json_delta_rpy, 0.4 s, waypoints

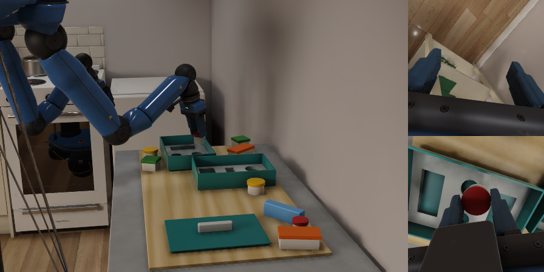R 623 -201 115, 24 0 -97, 1 -100 0, 41. L 496 299 126, 35 7 -93, 93 4 35, 94. Base. Camera -467 -1613 627, 59 75 -28, 78 -62 -1

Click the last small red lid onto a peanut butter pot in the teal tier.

{"right": {"position": {"x": 0.0, "y": 0.9, "z": -5.4}, "rotation": {"roll": 0.1, "pitch": -0.1, "yaw": 0.0}, "grip": 0.33}, "left": {"position": {"x": 0.5, "y": -0.6, "z": -0.1}}, "base": {"forward": 0.0, "left": -0.1, "turn_left": 0.0}}
